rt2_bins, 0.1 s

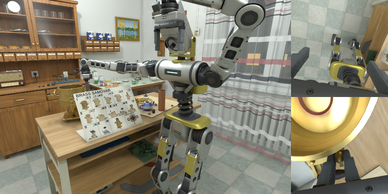R 329 -700 224, 0 0 -100, -33 -94 0, 16. L 308 147 528, 0 0 -100, 0 -100 0, 110. Base. Camera 823 632 524, -61 -74 -27, -77 64 -1

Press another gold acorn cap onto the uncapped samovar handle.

0 128 128 128 128 128 128 190 128 128 128 128 128 128 0 128 128 128
